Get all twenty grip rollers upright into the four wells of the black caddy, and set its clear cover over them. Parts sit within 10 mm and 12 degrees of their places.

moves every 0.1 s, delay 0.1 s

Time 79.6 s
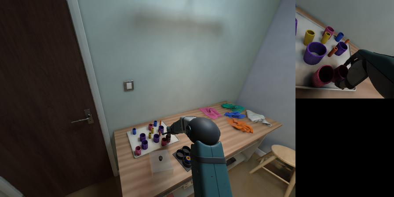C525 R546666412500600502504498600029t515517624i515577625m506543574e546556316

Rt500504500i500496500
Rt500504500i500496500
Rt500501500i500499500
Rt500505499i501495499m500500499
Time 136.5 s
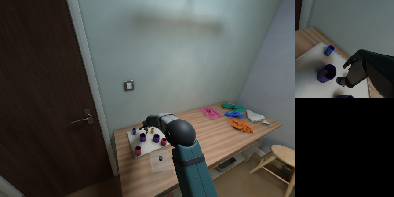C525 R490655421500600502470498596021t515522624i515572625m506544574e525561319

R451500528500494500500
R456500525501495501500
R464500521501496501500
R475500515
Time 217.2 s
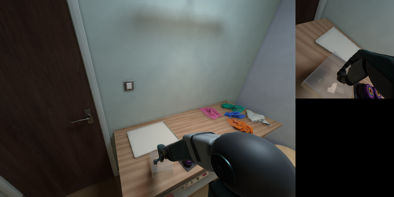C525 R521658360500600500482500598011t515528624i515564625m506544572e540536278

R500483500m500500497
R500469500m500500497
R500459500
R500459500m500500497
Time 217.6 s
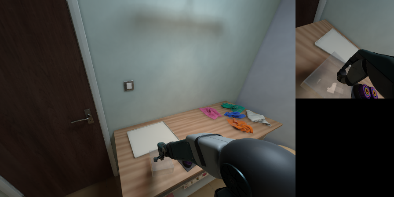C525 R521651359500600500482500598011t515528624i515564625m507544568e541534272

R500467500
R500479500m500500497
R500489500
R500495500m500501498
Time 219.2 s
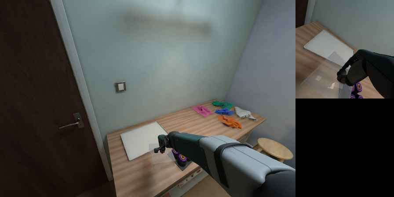C525 R521636359500600500482500598012t515528624i515564625m507545563e543533260

B500500444
B500500438
B499500433
R501499501 B499500428
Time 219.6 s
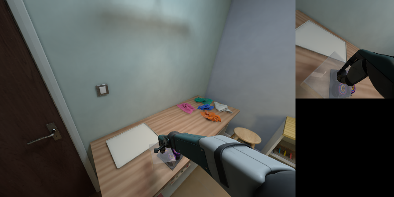C525 R522636359500600500483500598012t515528624i515564625m507545563e543533260

B500500425
B500500421
B500500419
B499500417
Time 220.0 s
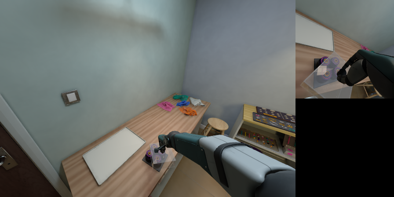C525 R522636360500600500483500598012t515528624i515564625m507545563e544533260

B499500416
B499500415
B500500414
B500500416
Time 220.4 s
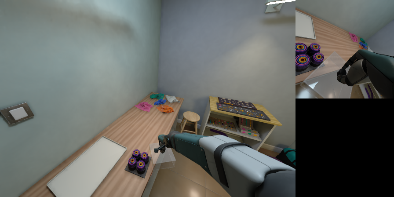C525 R522636360500600500483500598012t515528624i515564625m507545563e543533260

B500500417
B500500420
B499500423
B499500427
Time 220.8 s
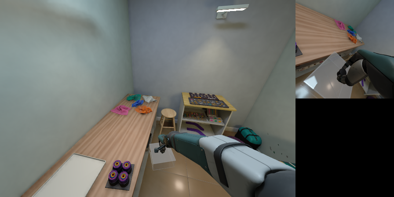C525 R522636360500600500483500598012t515528624i515564625m507545563e543533260

B500500430
B500500436
R500500500 B500500442
B499500447
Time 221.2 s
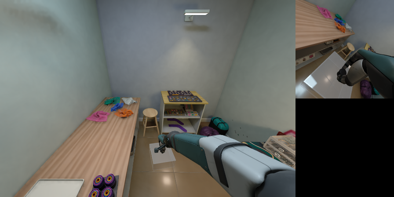C525 R522636360500600500483500598012t515528624i515564625m507545563e544533260

B500500453
B500499460
B500499467
B499499475
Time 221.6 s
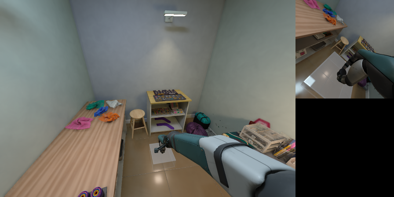C525 R522636359500600500483500598012t515528624i515564625m507545563e544533260

B500499482
R499500500 B500499490
B502499498
B508500507
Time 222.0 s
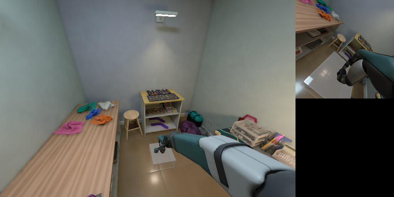C525 R521636359500600500482500598012t515528624i515564625m507545563e543533260

R500499500 B518500518
B530500530
B540501542
R499500501 B549502551
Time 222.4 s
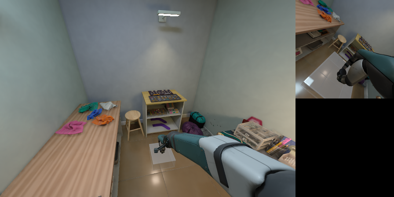C525 R521635360500600500482500598012t515528624i515564625m507545563e543533263

B556503557
B563504561
B567505564
R499500500 B568505564
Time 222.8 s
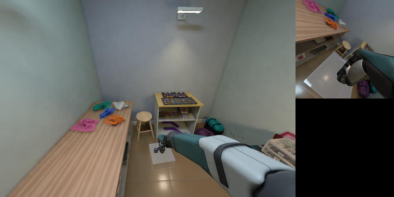C525 R521635360500600500482500598012t515528624i515564625m507545563e543533264

B567505562
B565505559
R500500500500500500500 B562504555
B556504549
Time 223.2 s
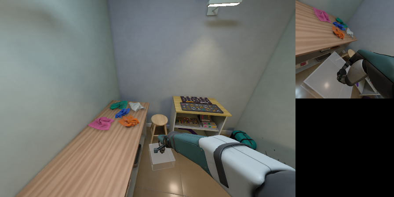C525 R521636359500600500482500598012t515528624i515564625m507545563e543533263

B548503542
Rt500513497m500500499 B538503533
B528502523
B518502513
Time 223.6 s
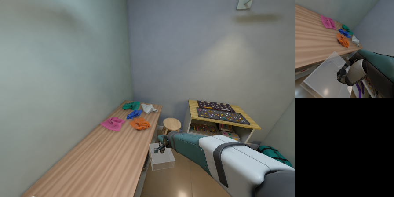C525 R521636359500600500482500598012t515528624i515564625m507545563e543533260

R501499499
hold
hold
R500499500
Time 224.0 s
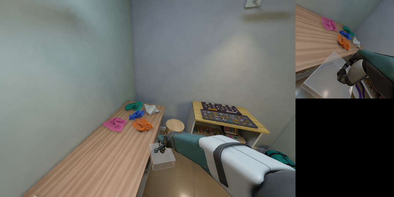C525 R521636359500600500482500598012t514528624i515564625m507545562e543533260

hold
hold
hold
hold
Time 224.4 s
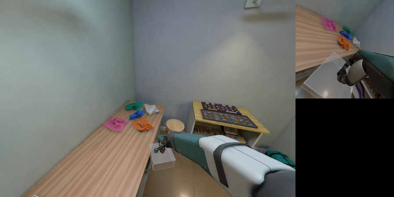C525 R521636360500600500482500598012t514528624i515564625m507545562e543533260

R492499498500498500500 B500500500
R482499496500495500500
R468499491500491500500
R456499487500487500500
